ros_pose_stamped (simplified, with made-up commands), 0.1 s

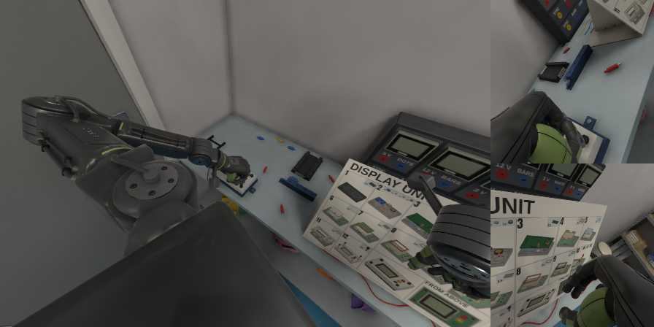R 403 -101 202, 0 0 -100, 76 -65 0, 19, tips 15 30 124, 24 64 125, 6 64 125, -10 41 66, -22 39 59. L 277 372 65, 8 1 -100, -93 36 -7, 0, tips 28 -47 85, 17 -48 125, 6 -44 75, -10 -40 71, -23 -38 64. Base. Head 53 49. Camera 68 65 597, 39 53 -75, 80 -60 0
right_pose: {position: {x: 0.4033, y: -0.1008, z: 0.2023}, orientation: {x: -0.909, y: -0.418, z: -0.001, w: 0.002}}
right_gripper: {position: 0.0187}
right_thumb: {thumb_x: 0.0147, thumb_y: 0.0299, thumb_z: 0.1241}
right_index: {index_x: 0.0240, index_y: 0.0637, index_z: 0.1255}
right_middle: {middle_x: 0.0065, middle_y: 0.0636, middle_z: 0.1255}
right_ring: {ring_x: -0.0099, ring_y: 0.0405, ring_z: 0.0660}
right_little: {little_x: -0.0215, little_y: 0.0390, little_z: 0.0595}
left_pose: {position: {x: 0.2767, y: 0.3715, z: 0.0655}, orientation: {x: -0.565, y: 0.824, z: -0.019, w: 0.034}}
left_gripper: {position: 0.0000}
left_thumb: {thumb_x: 0.0276, thumb_y: -0.0471, thumb_z: 0.0853}
left_index: {index_x: 0.0171, index_y: -0.0483, index_z: 0.1247}
left_middle: {middle_x: 0.0060, middle_y: -0.0436, middle_z: 0.0751}
left_ring: {ring_x: -0.0095, ring_y: -0.0396, ring_z: 0.0707}
left_little: {little_x: -0.0225, little_y: -0.0381, little_z: 0.0639}
base: {forward: 0.0000, left: 0.0000, turn_left: 0.000}
head: {pan: 0.931, tilt: 0.849}

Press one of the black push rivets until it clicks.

right_pose: {position: {x: 0.4035, y: -0.1008, z: 0.2022}, orientation: {x: -0.909, y: -0.418, z: -0.001, w: 0.002}}
right_gripper: {position: 0.0183}
right_thumb: {thumb_x: 0.0145, thumb_y: 0.0300, thumb_z: 0.1241}
right_index: {index_x: 0.0239, index_y: 0.0639, index_z: 0.1255}
right_ring: {ring_x: -0.0099, ring_y: 0.0404, ring_z: 0.0659}
right_little: {little_x: -0.0213, little_y: 0.0389, little_z: 0.0586}
left_pose: {position: {x: 0.2769, y: 0.3714, z: 0.0652}, orientation: {x: -0.565, y: 0.824, z: -0.019, w: 0.034}}
left_thumb: {thumb_x: 0.0224, thumb_y: -0.0450, thumb_z: 0.0814}
left_index: {index_x: 0.0171, index_y: -0.0476, index_z: 0.1244}
left_middle: {middle_x: 0.0061, middle_y: -0.0433, middle_z: 0.0750}
left_ring: {ring_x: -0.0097, ring_y: -0.0395, ring_z: 0.0666}
left_little: {little_x: -0.0225, little_y: -0.0386, little_z: 0.0599}
base: {forward: 0.0000, left: -0.0001, turn_left: 0.000}
head: {pan: 0.929, tilt: 0.848}
